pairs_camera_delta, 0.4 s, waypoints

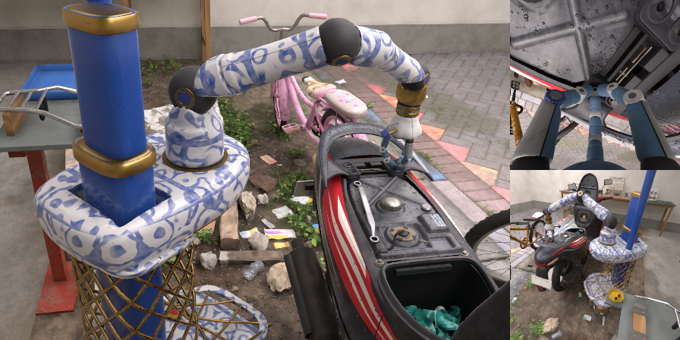R 392 -17 1393, -3 87 49, -24 -48 84, 7, tips 0 -12 146, 11 5 145, -9 6 145. Base. Camera 705, 3 -87 -49

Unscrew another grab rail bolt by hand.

position x=-1 y=+0 z=-1 rotation rx=+1.6 ry=-48.5 rz=-27.1 grip=-7 thumb thumb_x=+0 thumb_y=+8 thumb_z=-4 index index_x=-9 index_y=-9 index_z=-6 middle middle_x=+12 middle_y=-4 middle_z=-7 | base forward=+0 left=+0 turn_left=+0.0
